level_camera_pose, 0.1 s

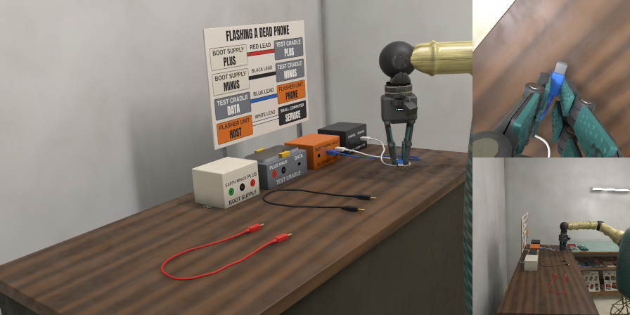R 373 339 1286, 0 100 0, -98 0 21, 14. Base. Camera 400, -2 24 97, 100 8 0
R593585571500600500402500521014 B500500500

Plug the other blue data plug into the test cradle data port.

R590581572501600500410500543000
